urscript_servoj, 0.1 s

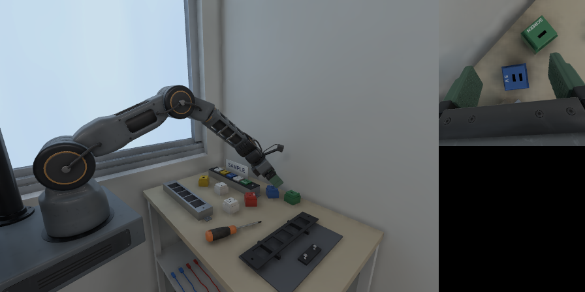R joints 13 59 70 -56 25 -100, 703 -215 86, 46 -47 -75, -72 -69 0, 94. Torso joints 520. Base. Camera -28 -588 438, 70 66 -26, 68 -73 -2
servoj([0.2228, 1.0353, 1.2195, -0.9849, 0.4443, -1.7416])
rq_move(0)
set_torso([0.520])
set_base([0.000, 0.000, 0.0000])

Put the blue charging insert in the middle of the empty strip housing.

servoj([0.2217, 1.0724, 1.1858, -0.9698, 0.4446, -1.7535])
rq_move(60)
set_base([0.000, 0.000, 0.0003])
